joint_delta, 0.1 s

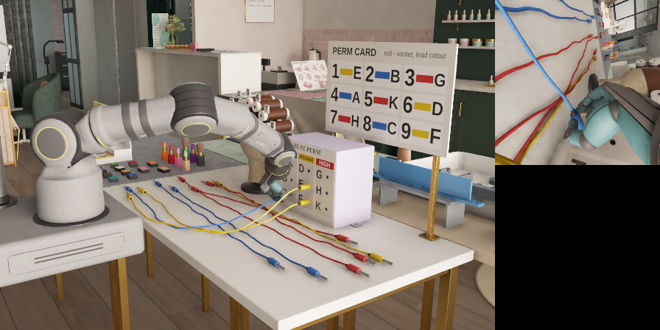R joints -138 -73 -124 77 -16 32 -110, 619 38 37, 47 -1 -88, 1 100 0, 4, tips 15 27 90, 15 49 92, 5 37 54. Torso joints 578. Base. Camera -204 -1055 486, 53 81 -25, 83 -55 0

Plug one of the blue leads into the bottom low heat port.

R499499500499500500500496t501504498i501496498m500500500
